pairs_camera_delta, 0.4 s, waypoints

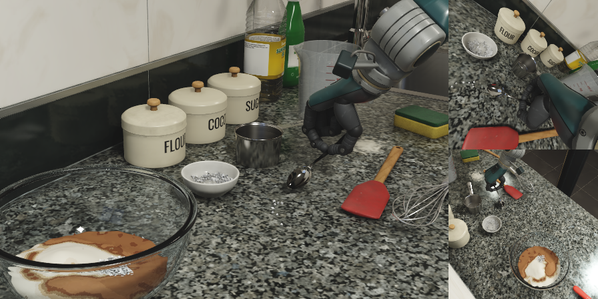R 158 8 900, 0 93 37, -65 -28 71, 0, tips 17 37 106, 19 53 107, 7 45 65, -10 42 57, -22 41 52. Camera 391, 2 -92 -38

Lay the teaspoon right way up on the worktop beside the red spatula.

position x=+0 y=-10 z=-3 rotation rx=+0.0 ry=+0.0 rz=-0.1 grip=+1 thumb thumb_x=+1 thumb_y=+4 thumb_z=-2 index index_x=+1 index_y=-2 index_z=-1 middle middle_x=+0 middle_y=+0 middle_z=+0 ring ring_x=+0 ring_y=+0 ring_z=+0 little little_x=+0 little_y=+0 little_z=+1
